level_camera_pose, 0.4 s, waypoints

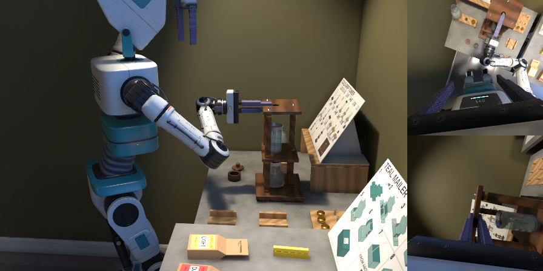R 243 465 1592, 99 0 -11, 0 100 -1, 12. L -72 205 1674, 0 100 0, 37 0 -93, 128. Base. Camera 1555, -1 34 94, 100 3 0
R561616648599500489500600499012 L482551668500600500537500407128 B500500500

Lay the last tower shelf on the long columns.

R561617648599499489501600499000
